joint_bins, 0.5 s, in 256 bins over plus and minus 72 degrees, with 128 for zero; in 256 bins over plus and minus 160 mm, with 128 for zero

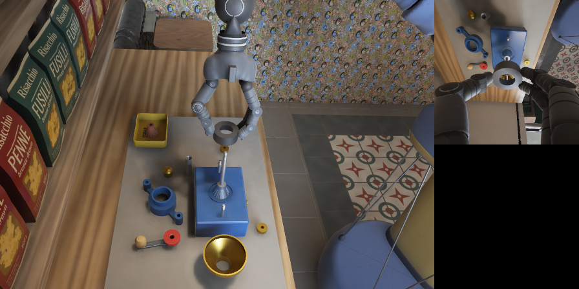R joints 126 45 -115 106 -64 27 -7, 779 -197 275, 10 31 -95, -95 31 -1, 49, tips 0 -36 176, 15 35 178, -15 35 178. Torso joints 590. Camera 1049 344 843, -29 -63 -72, -93 36 7

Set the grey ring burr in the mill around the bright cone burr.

122 124 128 128 133 122 132 58 128 128 128 128 128 128 128 128 128 128
